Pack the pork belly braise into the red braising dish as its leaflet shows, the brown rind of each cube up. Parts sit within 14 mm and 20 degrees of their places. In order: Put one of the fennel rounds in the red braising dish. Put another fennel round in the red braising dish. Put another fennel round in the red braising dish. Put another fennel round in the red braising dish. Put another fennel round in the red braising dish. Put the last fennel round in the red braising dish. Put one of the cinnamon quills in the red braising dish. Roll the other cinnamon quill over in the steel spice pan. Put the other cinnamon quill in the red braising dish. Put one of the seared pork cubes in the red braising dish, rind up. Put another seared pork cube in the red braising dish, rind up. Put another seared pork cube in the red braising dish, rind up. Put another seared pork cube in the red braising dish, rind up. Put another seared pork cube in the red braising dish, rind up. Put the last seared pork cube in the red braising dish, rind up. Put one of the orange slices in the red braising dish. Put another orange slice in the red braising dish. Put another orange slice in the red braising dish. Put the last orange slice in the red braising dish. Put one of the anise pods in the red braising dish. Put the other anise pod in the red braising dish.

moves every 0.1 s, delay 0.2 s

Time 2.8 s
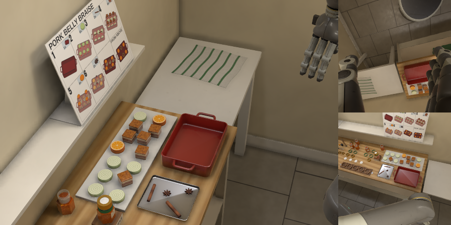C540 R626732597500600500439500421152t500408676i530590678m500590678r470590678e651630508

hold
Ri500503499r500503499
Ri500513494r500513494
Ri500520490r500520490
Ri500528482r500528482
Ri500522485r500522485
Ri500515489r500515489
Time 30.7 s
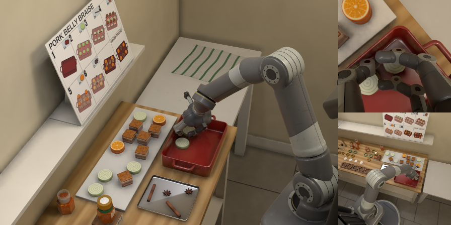C540 R514833623481591538589500545063t500458676i530479641m500544678r470479641e578703545

R494458494498501499500
R481466482495504497500
R469480469491508495500
R460492463489510494500
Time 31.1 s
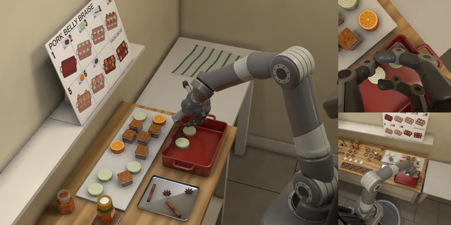C540 R512817621482591537590500544063t500458676i530479641m500544678r470479641e583699540

R459498461488510494500
R459500461487511495500
R459501461487511495500
R459501461486511495500e468522512
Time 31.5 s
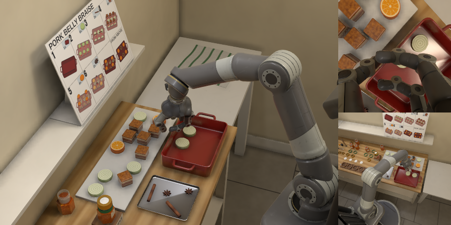C540 R496814604494597523595499531063t500458676i530479641m500544678r470479641e574701539

R459501461485511496500e469524513
R460501462486511497500e470524510
R461501461487510498500
R463502463488509498500
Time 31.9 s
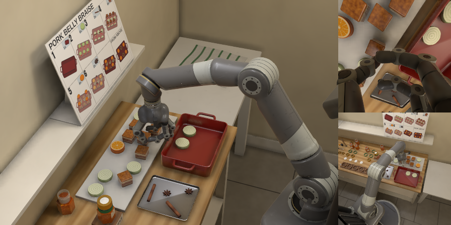C540 R478814587503600502599497514063t500458676i530479641m500544678r470479641e560710543

R467502468490507499500
R475503475493505500500
R483502483496503500500
R492501492
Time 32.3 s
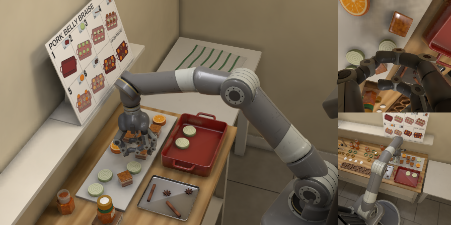C540 R462814571505599486600495502063t500458676i530479641m500544678r470479641e548721545

R498500498499501501500
hold
hold
R499508502
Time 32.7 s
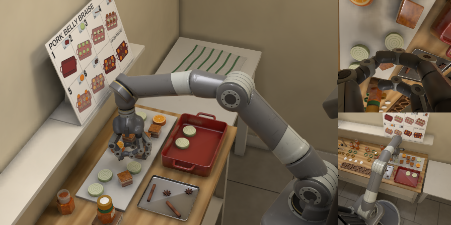C540 R459815568504598483600495500063t500458676i530479641m500544678r470479641e545724544

R499516505
R499523508
R499527508
R500525506
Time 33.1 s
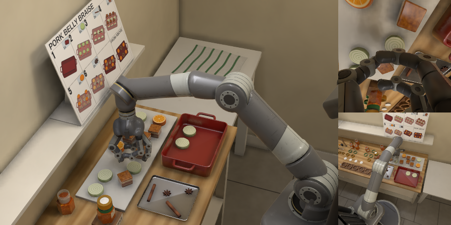C540 R459819569504598483600496500063t500458676i530479641m500544678r470479641e544725545

R500520503500499501500
R500515501
R500511501500500500500
R500506501
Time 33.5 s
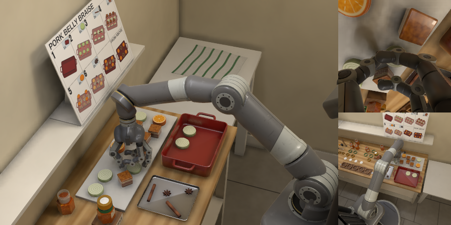C540 R459830571504598482600496501063t500458676i530479641m500544678r470479641e542729548

hold
hold
Rm500495501
Rt500508500m500496501
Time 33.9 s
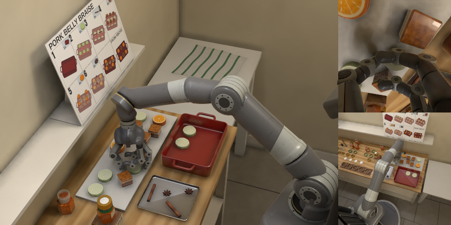C540 R458831572504598482600496501063t500458676i530479641m500544678r470479641e541730548

Rt500510500m500496501
Rt500510500m500495501
Rt500510500m500494501
Rm500494500
